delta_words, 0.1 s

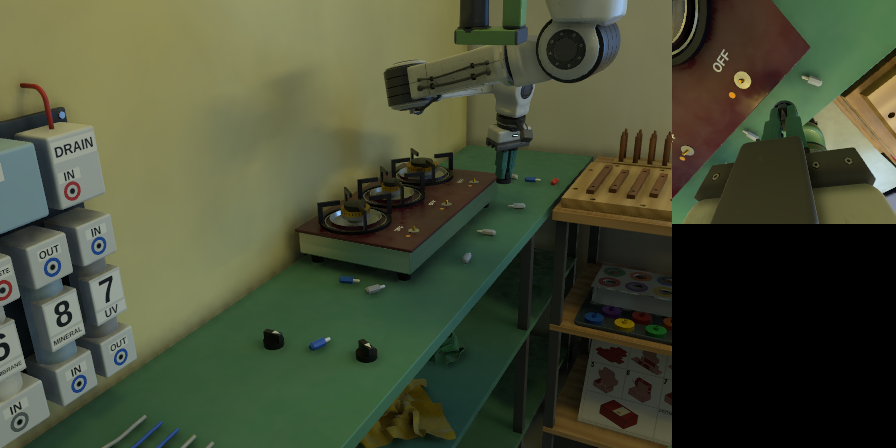R 392 539 1666, -5 99 13, 92 0 39, 11. Base. Camera 658, -2 37 93, 100 6 0

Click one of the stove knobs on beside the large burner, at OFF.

R left 24 up 24 away 11 ccw 15 close 10 B500500500
